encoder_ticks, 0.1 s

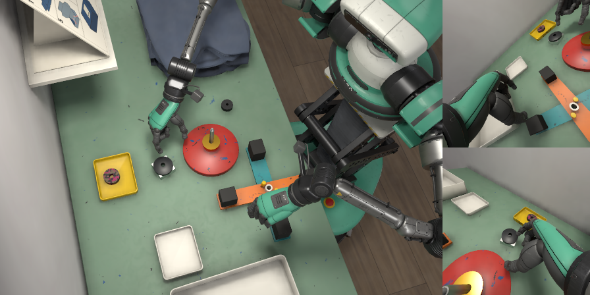R joints 102 57 -100 96 81 -38 50, 617 -163 80, -3 42 -91, 100 5 -1, 46, tips 15 6 125, 15 88 126, 6 44 74, -10 40 66, -21 39 59. L joints 87 61 -66 119 66 -75 39, 523 166 153, 0 1 -100, -95 31 1, 40, tips 15 -9 124, 15 -85 125, 6 -43 74, -10 -40 66, -22 -38 59. Torso joints 189. Camera 879 400 1369, -26 -33 -91, -84 54 5
3213,2692,913,3145,2975,1611,2619,46,15,6,125,15,88,126,6,44,74,-10,40,66,-21,39,59,3041,2738,1291,3403,2803,1199,2493,40,15,-9,124,15,-85,125,6,-43,74,-10,-40,66,-22,-38,59,189

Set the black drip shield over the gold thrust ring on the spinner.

3187,2621,931,3027,3019,1622,2554,46,15,5,125,15,88,126,6,44,74,-10,40,66,-21,39,59,3042,2739,1292,3403,2804,1199,2493,40,15,-9,125,15,-85,125,6,-43,74,-10,-40,66,-21,-38,59,190
